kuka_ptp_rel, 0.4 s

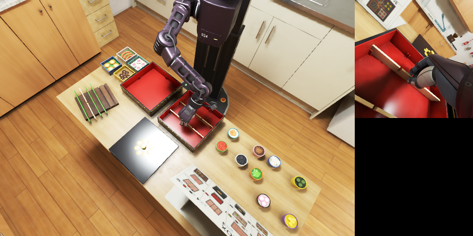R joints 92 -2 -111 76 58 -79 103, 564 81 43, 1 -5 -100, 96 -29 3, 1, tips 13 33 104, 20 46 105, 5 46 105, -8 35 50, -18 34 45. Torso joints 590. Base. Camera 953 211 879, -42 -19 -89, -45 89 2

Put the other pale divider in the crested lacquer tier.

PTP_REL {A1 -0.40, A2 -0.23, A3 -0.69, A4 -0.44, A5 -0.18, A6 0.67, A7 0.33}
GRIP(0.0)
